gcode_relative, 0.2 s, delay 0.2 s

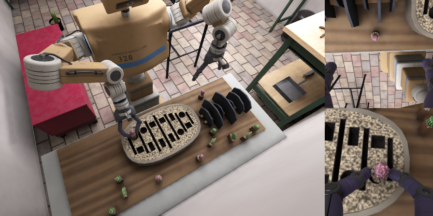R 439 -184 119, 56 -4 -83, 0 -100 4, 23, tips 0 -19 146, 0 21 147. L 368 251 238, 0 0 -100, 0 -100 0, 126, tips 0 75 146, 0 -74 147. Base. Camera 725 -198 872, -40 23 -89, 46 89 3

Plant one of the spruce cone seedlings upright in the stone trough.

T1 G91 G1 X0.1 Y-0.6 Z-11.8 A0.0 B0.0 C0.0 S8.2
T2 G91 G1 X-0.1 Y-0.7 Z0.2
